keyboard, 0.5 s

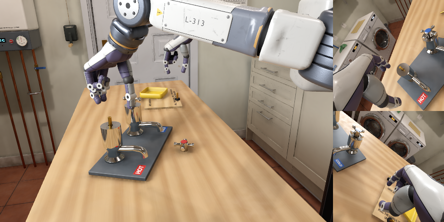R 27 196 962, 0 100 0, -99 0 -13, 25, tips 15 19 124, 15 75 126, 7 44 74, -10 40 66, -21 40 59. L -123 176 553, 0 100 0, 83 0 -56, 77, tips 15 -1 124, 23 -93 125, 6 -93 125, -10 -40 66, -21 -39 59. Base. Camera 368, -1 35 94, 100 4 0

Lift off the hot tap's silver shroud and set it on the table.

L> a20 f25 w34 q25
